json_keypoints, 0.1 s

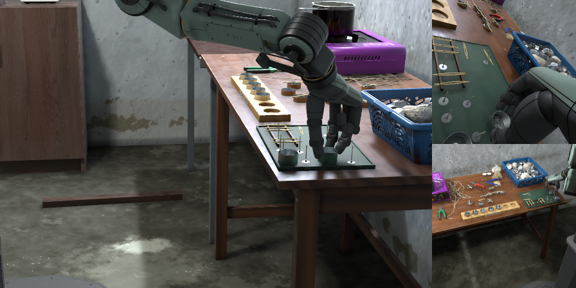R 616 -319 37, 0 0 -100, 82 57 0, 32, tips 19 29 149, 31 79 151, 8 81 150, -13 49 74. Camera 128 -1586 480, 19 93 -31, 98 -20 1
{"arm": {"points": [616.0, -318.9, 156.5, 594.3, -334.0, 36.6, 637.3, -304.2, 36.5], "thumb": [19.5, 29.0, 149.0], "index": [30.6, 79.5, 150.5], "middle": [7.7, 81.3, 149.9], "ring": [-13.4, 49.3, 74.0]}}

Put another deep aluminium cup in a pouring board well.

{"arm": {"points": [616.1, -319.0, 159.9, 600.5, -329.8, 39.9, 631.2, -308.6, 39.8], "thumb": [20.2, 33.4, 148.4], "index": [30.1, 76.6, 149.9], "middle": [7.7, 80.5, 149.0], "ring": [-13.4, 49.6, 73.5]}}
